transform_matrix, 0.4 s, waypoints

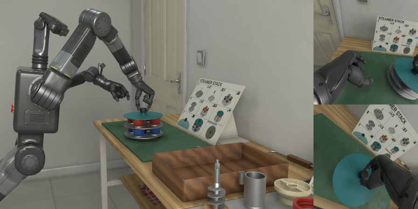R 496 -6 148, -14 0 -99, 99 1 -14, 16, tips 16 26 124, 16 67 125, 6 45 63, -10 42 56, -22 42 51. L 465 237 162, 21 -66 -72, -95 -31 0, 33, tips 15 -14 124, 15 -80 125, 7 -43 74, -10 -40 66, -22 -39 59. Base. Camera -44 -1500 443, 37 91 -17, 93 -38 0
right matrix: -0.010 0.990 -0.139 0.496 1.000 0.009 -0.004 -0.006 -0.003 -0.139 -0.990 0.148; gripper: 0.016; thumb: 0.016 0.026 0.124; index: 0.016 0.067 0.125; middle: 0.006 0.045 0.063; ring: -0.010 0.042 0.056; little: -0.022 0.042 0.051
left matrix: 0.218 -0.952 0.214 0.465 -0.686 -0.306 -0.660 0.237 0.694 -0.003 -0.720 0.162; gripper: 0.033; thumb: 0.015 -0.014 0.124; index: 0.015 -0.080 0.125; middle: 0.007 -0.043 0.074; ring: -0.010 -0.040 0.066; little: -0.022 -0.039 0.059
base: 0.000 0.000 0.000

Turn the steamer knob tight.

right matrix: 0.800 0.594 -0.086 0.497 0.600 -0.792 0.110 -0.008 -0.002 -0.140 -0.990 0.148; gripper: 0.001; thumb: 0.016 0.039 0.120; index: 0.017 0.054 0.122; middle: 0.006 0.045 0.062; ring: -0.010 0.042 0.057; little: -0.021 0.042 0.051
left matrix: 0.218 -0.952 0.214 0.465 -0.687 -0.306 -0.659 0.236 0.693 -0.003 -0.721 0.161; index: 0.015 -0.081 0.125; little: -0.021 -0.039 0.059
